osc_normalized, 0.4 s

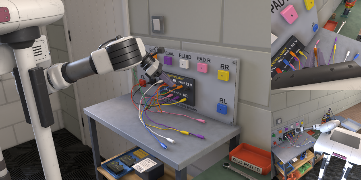R 682 -312 184, 26 -65 -71, -93 -38 0, 11. Camera -343 -784 572, 79 51 -34, 52 -85 -7

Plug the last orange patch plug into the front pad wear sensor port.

[0.165, 0.544, 0.162, -0.009, -0.002, 0.333, 1.00]
